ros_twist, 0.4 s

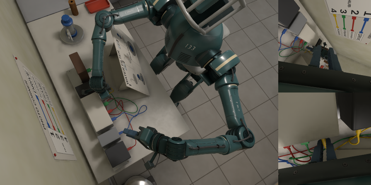R 518 -81 59, -12 2 -99, -13 -99 -1, 10. L 567 206 351, 43 -72 -55, 21 -52 83, 19. Base. Camera 643 289 1134, -26 -23 -94, -80 59 7

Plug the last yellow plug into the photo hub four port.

right_twist: {linear: {x: 0.005, y: -0.004, z: 0.000}, angular: {x: -0.01, y: 0.00, z: 0.00}}
right_gripper: {position: 0.000}
left_twist: {linear: {x: 0.000, y: 0.000, z: 0.000}, angular: {x: 0.00, y: 0.00, z: 0.00}}
left_gripper: {position: 0.019}
cmd_vel: {linear: {x: 0.000, y: 0.000}, angular: {z: 0.000}}
